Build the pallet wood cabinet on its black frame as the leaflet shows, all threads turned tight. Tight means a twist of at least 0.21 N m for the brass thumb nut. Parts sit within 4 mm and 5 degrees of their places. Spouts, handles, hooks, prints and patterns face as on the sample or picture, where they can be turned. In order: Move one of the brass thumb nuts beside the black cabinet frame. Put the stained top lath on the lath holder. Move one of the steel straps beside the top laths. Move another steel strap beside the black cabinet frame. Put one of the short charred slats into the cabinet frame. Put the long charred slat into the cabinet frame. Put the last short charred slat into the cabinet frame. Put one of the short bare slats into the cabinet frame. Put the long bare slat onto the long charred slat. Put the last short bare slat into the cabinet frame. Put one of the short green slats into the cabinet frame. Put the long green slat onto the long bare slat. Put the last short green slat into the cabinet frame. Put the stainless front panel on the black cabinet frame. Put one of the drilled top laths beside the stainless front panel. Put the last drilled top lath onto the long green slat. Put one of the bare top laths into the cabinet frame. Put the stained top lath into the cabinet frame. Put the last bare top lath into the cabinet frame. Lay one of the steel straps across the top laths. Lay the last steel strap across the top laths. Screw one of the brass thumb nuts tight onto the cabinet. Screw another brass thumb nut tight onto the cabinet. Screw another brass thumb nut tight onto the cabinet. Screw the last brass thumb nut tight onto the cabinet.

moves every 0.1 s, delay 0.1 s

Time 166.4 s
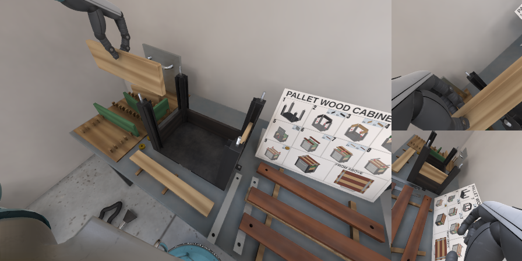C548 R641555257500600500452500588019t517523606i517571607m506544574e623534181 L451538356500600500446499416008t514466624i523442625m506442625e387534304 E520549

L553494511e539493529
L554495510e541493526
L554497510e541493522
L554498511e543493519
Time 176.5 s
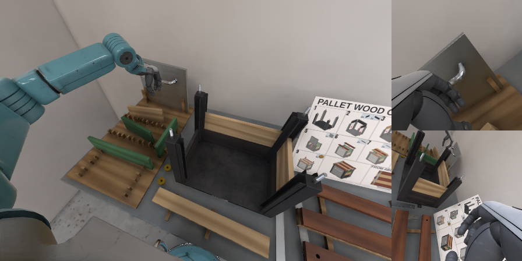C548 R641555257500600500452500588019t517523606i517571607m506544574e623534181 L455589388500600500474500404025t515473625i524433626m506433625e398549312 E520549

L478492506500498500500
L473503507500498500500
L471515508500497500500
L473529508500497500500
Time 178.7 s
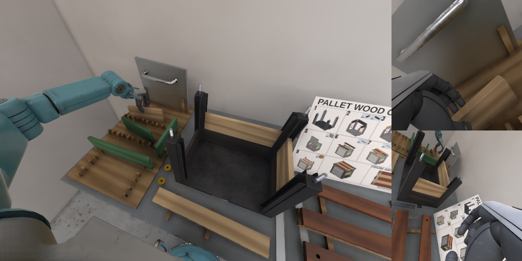C548 R641555257500600500452500588019t517523606i517571607m506544574e623534181 L435619394500600500482500402025t515473625i524433626m506433625e394557308 E520549

hold
hold
Lt500496500i500504500m500503500
Lt500494500i500507500m500505500
Lt500494500i500507500m500505500
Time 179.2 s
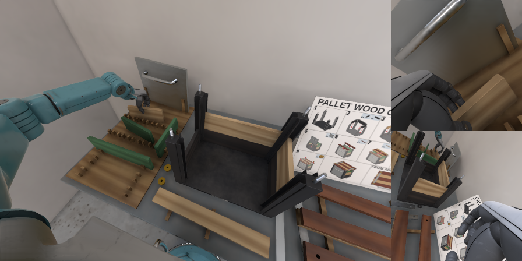C548 R641555257500600500452500588019t517523606i517571607m506544574e623534181 L435620394500600500482500402021t515471625i524435626m506435625e395557308 E520549

Lt500495500i500507500m500505500
Lt500495500i500507499m500505500
Lt500500499i499502499m500505500
Lt500497499i499503499m500501500
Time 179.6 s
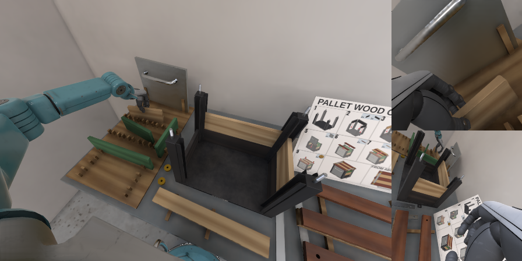C548 R641555257500600500452500588019t517523606i517571607m506544574e623534181 L435619394500600500482500402011t515467625i525442626m506440626e395557308 E520549

Lt501490497i499506498m500502498
Lt502482495i498509498m500505497
Lt502478492i498511496m499508496
L500499500t502480493
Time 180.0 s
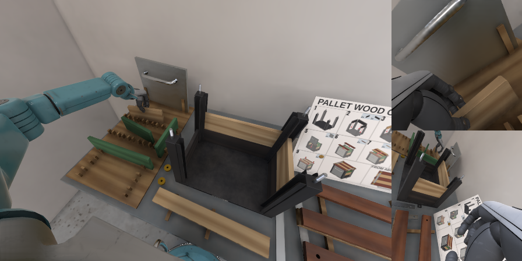C548 R641555257500600500452500588019t517523606i517571607m506544574e623534181 L435620394500600500482500402009t515466625i524442626m507441625e395557308 E520549

L500492500
L500483500
L502474499501502500500
L504468497501505500500
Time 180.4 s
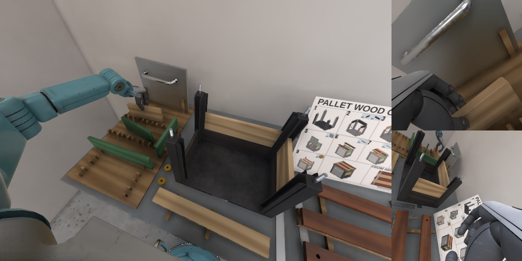C548 R641555257500600500452500588019t517523606i517571607m506544574e623534181 L435615393500600500482500402008t514465624i525443626m506441625e394556308 E520549

L507463493500511500500
L510460489499516500500
L512461487500519500500
L513463487500519500500
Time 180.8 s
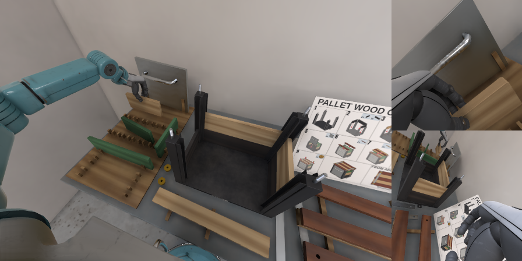C548 R641555257500600500452500588019t517523606i517571607m506544574e623534181 L438599390500600500464500407008t514465624i525443626m506441625e391551307 E520549

L514464486500519500500
L516464484499519500500
L517465483499519500500
L519465482500519500500
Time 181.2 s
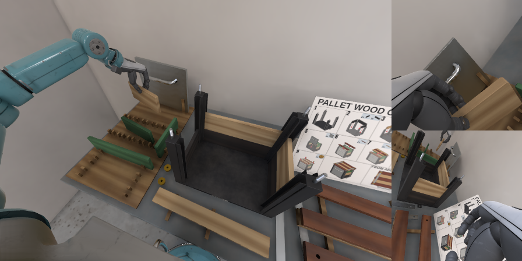C548 R641555257500600500452500588019t517523606i517571607m506544574e624534181 L445583383500600500439500421008t514465624i525443626m506441625e389547306 E520549

L520466481500519500500
L521467480499519500500e505489505
L522467479499519500500
L523468478500519500500
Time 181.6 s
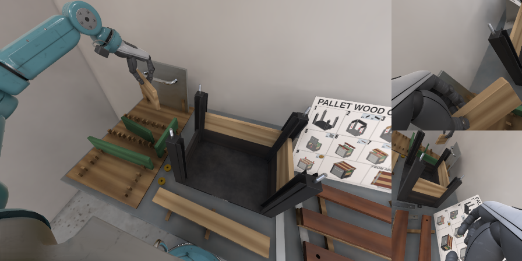C548 R641555257500600500452500588019t517523606i517571607m506544574e623534181 L453569375500600500419500441008t514465624i525443626m506441625e391543308 E520549

L524469478500519499500
L524470477499519500500
L525471475499519500500
L527472474500519500500
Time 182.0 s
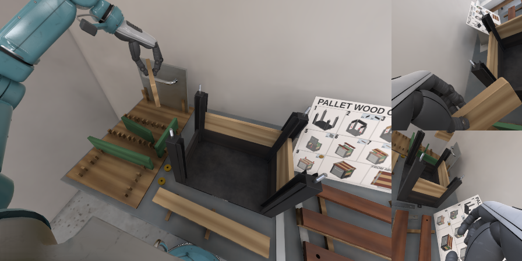C548 R641555257500600500452500588019t517523606i517571607m506544574e624534181 L463556364500600500406500467008t514465624i525443626m506441625e396540312 E520549

L528475473500519500500t504480493i497511496m500509496
L530478472499518500500
L530482471499518500500
L530487471500519500500e518493509
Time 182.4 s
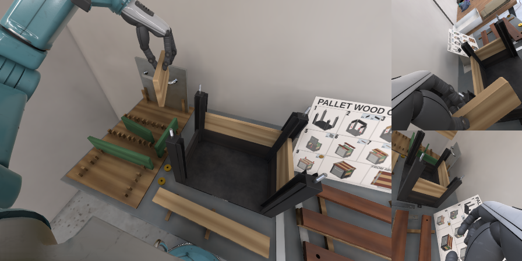C548 R641555257500600500452500588019t517523606i517571607m506544574e623534181 L476545352500600500400500495008t514465625i524443626m506441625e404536317 E520549

L529495472500519499500
L527502474500518499500
L525512476500518500500
L522520479499517500500
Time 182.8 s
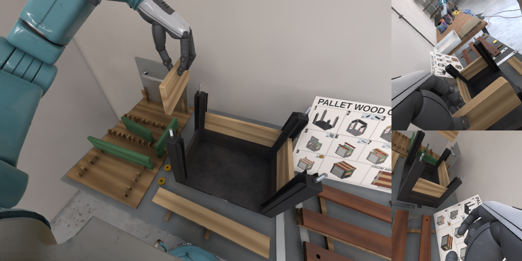C548 R641555257500600500452500588019t517523606i517571607m506544574e623534181 L488544340500600501403500522008t514465625i524442626m506441625e412535321 E520549

L515522486499511500500
L507520493500505500500
L502513498500502500500
hold
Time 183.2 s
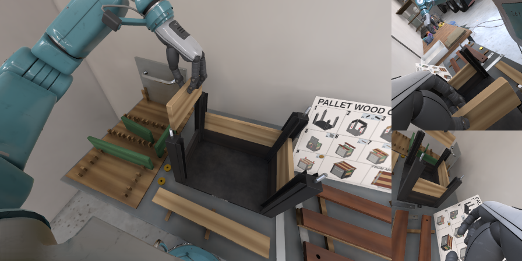C548 R641555257500600500452500588019t517523606i517571607m506544574e623534181 L493553335500600500407500536008t514465625i524442626m506441625e416539322 E520549

hold
hold
L500500500500499500500
L500501500499496500500
L500501501499494500500
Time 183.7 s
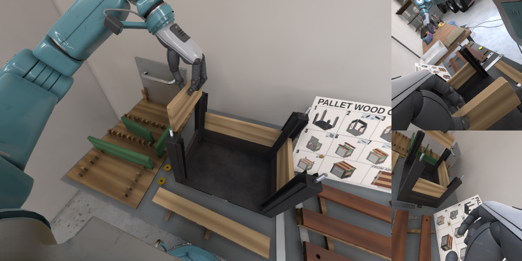C548 R641555257500600500452500588019t517523606i517571607m506544574e623534181 L493553335500600500407500536008t514465625i524442626m506441625e416540322 E520549

L500503501499495500500
L500505500
L500505500
L500505500
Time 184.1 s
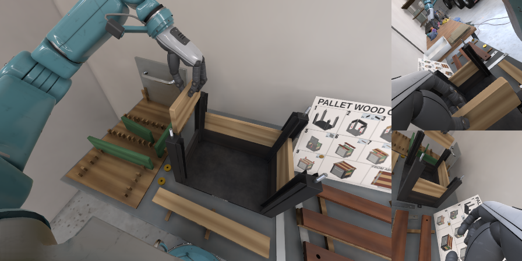C548 R641555257500600500452500588019t517523606i517571607m506544574e623534181 L493555335500600498405500530008t514465625i524442626m506441625e414541322 E520549

L500505500
L500503500
L500501500
hold
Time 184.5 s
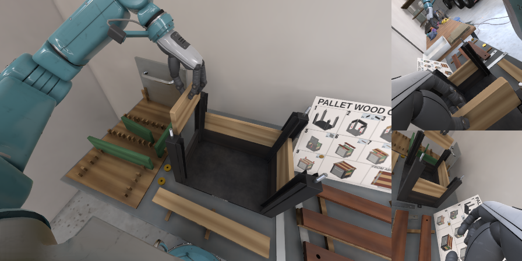C548 R641555257500600500452500588019t517523606i517571607m506544574e623534181 L493557335500600499405500530008t514465625i524442626m506441625e414542322 E520549

hold
L500509500
L500521500e494507497
L500534500e491512495
L500542500
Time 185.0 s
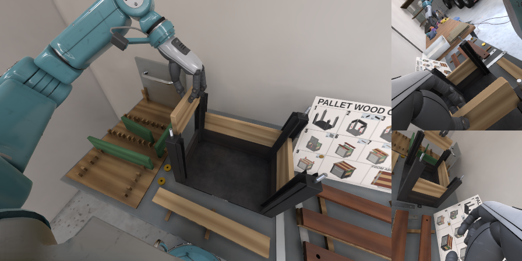C548 R641555257500600500452500588019t517523606i517571607m506544574e623534181 L493561335500600498405500530008t514465625i524443626m506441625e413544321 E520549

L500547500
L500548500
L500546500
L500541500
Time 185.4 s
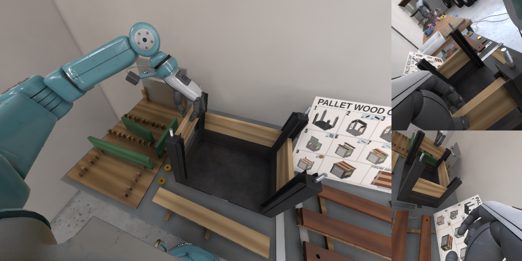C548 R641555257500600500452500588019t517523606i517571607m506544574e623534181 L493581335500600498405500530008t514465625i524443626m506441625e409552318 E520549

L500531500
L500521500
L500513500
L500509500
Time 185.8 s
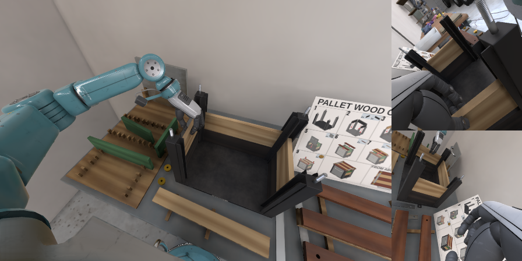C548 R641555257500600500452500588019t517523606i517571607m506544574e623534181 L493595335500600498405500530009t514465625i524442626m506441625e408559316 E520549

L500504500501500500500
hold
hold
Lt503485495i498508497m499507497
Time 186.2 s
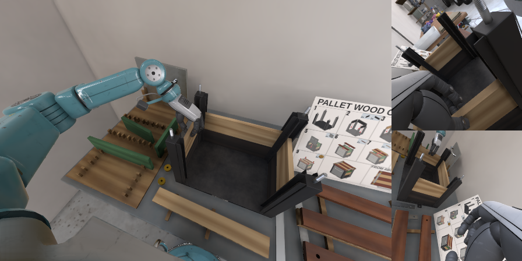C548 R641555257500600500452500588019t517523606i517571607m506544574e623534181 L493597335500600499405500530010t514466625i524442626m506440625e408560316 E520549

L500500500t501495499i499503499m500502499
Lt500501500i500499500m500499500
Lt500501500i500499500m500499500
L500500500t500502500i500498500m500498500
Lt500502500i500498500m500498500
Lt501505500i500493500m500495500
hold
Lt501502499i500496499m500498500
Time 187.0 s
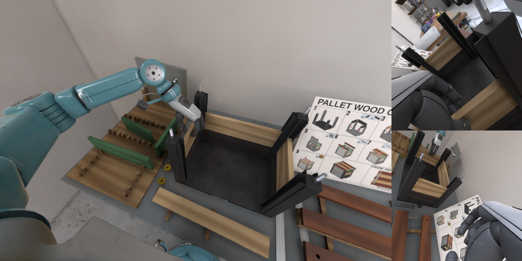C548 R641555257500600500452500588019t517523606i517571607m506544574e623534181 L493597335500600499405500530020t515471625i524436626m506436625e408560316 E520549

L500499500
L500492500t500501500i500499500m500498500
L499485501i500499500m500498500
L495481504e498488502
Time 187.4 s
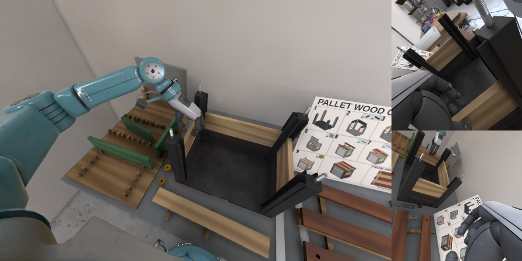C548 R641555257500600500452500588019t517523606i517571607m506544574e623534181 L493595335500600499405500530024t515472624i524434625m506434625e408559316 E520549

L489481508500501500500
L482486512
L476493517500502500500
L471505522
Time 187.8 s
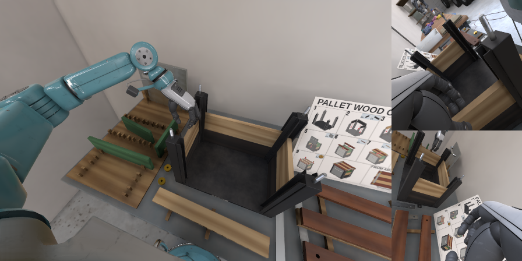C548 R641555257500600500452500588019t517523606i517571607m506544574e623534181 L488589340500600499405500532025t515473625i524433625m506433625e406555316 E520549

L467516524500502500500
L467526524500502500500
L471533522501502500500
L476537517501502501500
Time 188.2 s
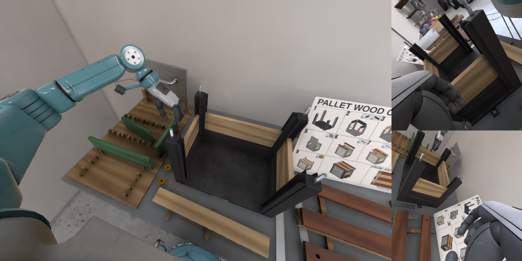C548 R641555257500600500452500588019t517523606i517571607m506544574e624534181 L474597350501600499406501535025t515473625i524433625m506433625e402556314 E520549

L482537512
L490531507501501500500
L496523504
L499512501
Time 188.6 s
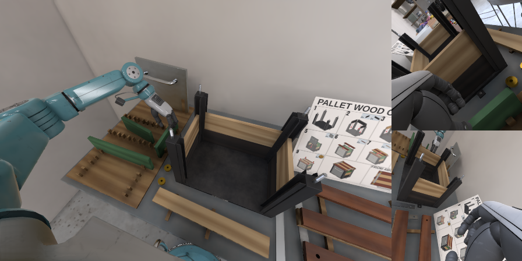C548 R641555257500600500452500588019t517523606i517571607m506544574e623534181 L468611355500600500407500536025t515473625i524433625m506433625e402561312 E520549

L500505500
hold
hold
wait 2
L500504500e500498502
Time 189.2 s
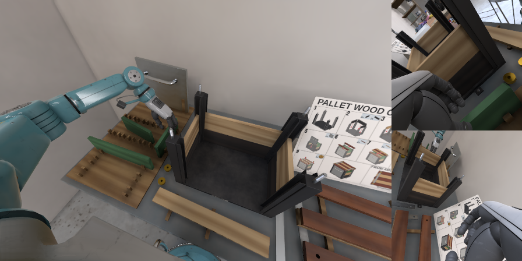C548 R641555257500600500452500588019t517523606i517571607m506544574e623534181 L467613355500600500407500536025t515473625i524433625m506433625e402562312 E520549

L500509501
L499512501
L500512500
L500510500
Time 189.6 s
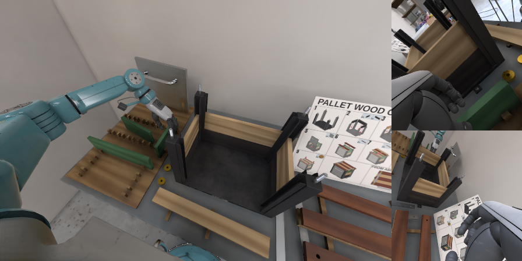C548 R641555257500600500452500588019t517523606i517571607m506544574e623534181 L467616355500600500407500536025t515473625i524433625m506433625e403562312 E520549

L500508500
L500505500
hold
hold
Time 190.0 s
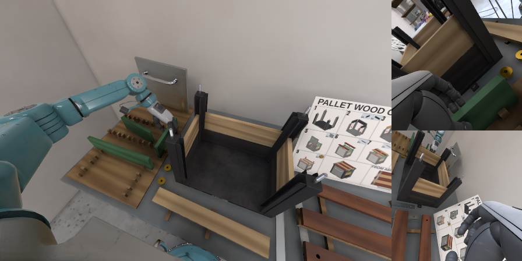C548 R641555257500600500452500588019t517523606i517571607m506544574e623534181 L467619355500600500407500537025t515473625i524433625m506433625e403564312 E520549

Lt500496500i500502500m500503500
Lt500494500i500505500m500505500
Lt500494500m500505500
Lt500495500i500505500m500505500
Lt500495500i500505500m500505500
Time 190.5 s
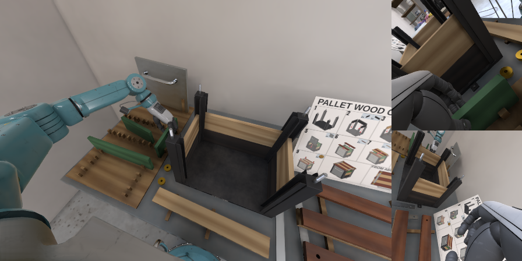C548 R641555257500600500452500588019t517523606i517571607m506544574e623534181 L467620355500600500407500536016t515468625i524437625m506437625e403564312 E520549

Lt500495500i500505500m500505500
Lt500498499i500501499m500501499
Lt501491497i499503499m500503498
Lt502484494i498506498m499506497
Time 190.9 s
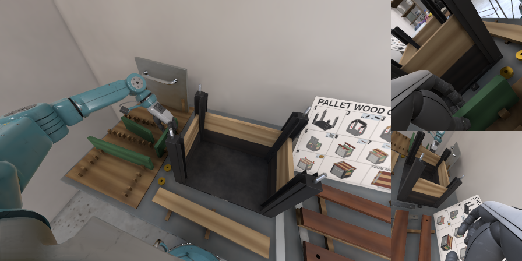C548 R641555257500600500452500588019t517523606i517571607m506544574e623534181 L467619355500600500407500536011t515466625i524440625m507440626e403564312 E520549

Lt502481493i498508497m499509496
L500499500i498509497
L500492500
L500483500m500509496
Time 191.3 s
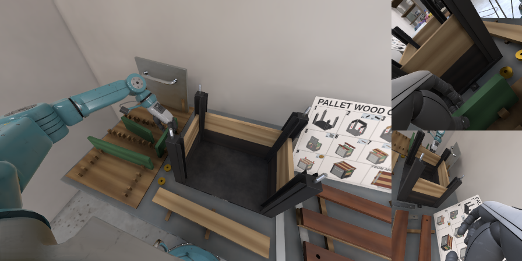C548 R641555257500600500452500588019t517523606i517571607m506544574e623534181 L467619355500600500407500537009t515464624i523440625m506440625e403564312 E520549

L501470499
L502459498
L505452495
L508449492
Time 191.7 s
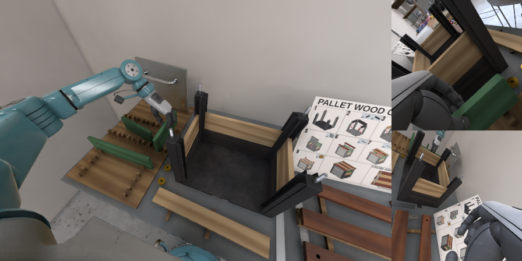C548 R641555257500600500452500588019t517523606i517571607m506544574e623534181 L468605354500600501407500536009t515464624i523440625m507440625e402560312 E520549

L510448490499500500500e500480506
L512449489e503480507
L513450488e505482507
L514450487
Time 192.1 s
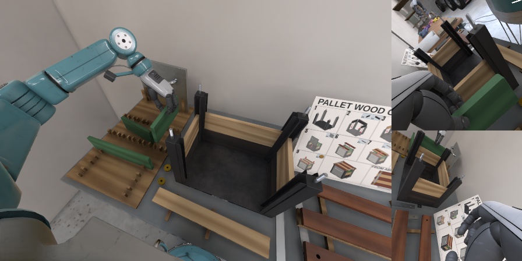C548 R641555257500600500452500588019t517523606i517571607m506544574e623534181 L472583350500600500407500536009t515464624i523440625m507440625e401552314 E520549

L515450487
L516450486
L518452485
L520454484
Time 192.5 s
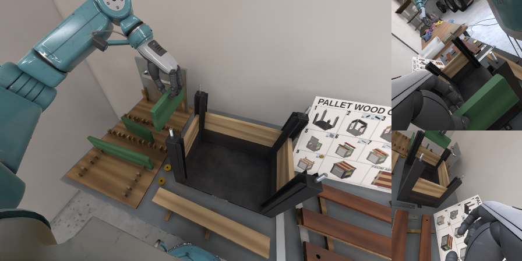C548 R641555257500600500452500588019t517523606i517571607m506544574e623534181 L479561344500600500407500536009t515464624i523440625m507440625e406544318 E520549

L524456484e520477509
L529459483
L534468482
L538477482
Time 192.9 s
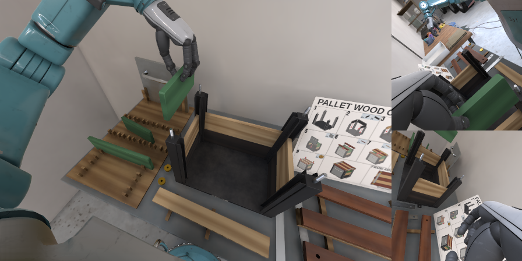C548 R641555257500600500452500588019t517523606i517571607m506544574e624534181 L490543336500600500407500536009t515464624i523440625m507440625e415535322 E520549

L543484482
L547489481
L549494481e536489504
L550499482e536490502
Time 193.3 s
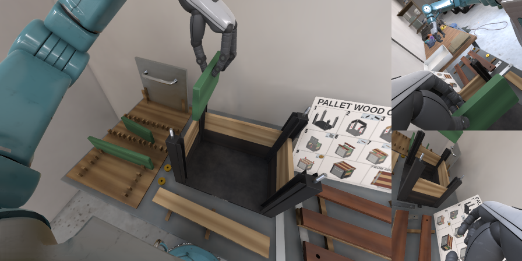C548 R641555257500600500452500588019t517523606i517571607m506544574e623534181 L509537328500600500407500536009t515464624i523440625m507440625e430530325 E520549

L550502483
L550505483
L550507482
L550508481
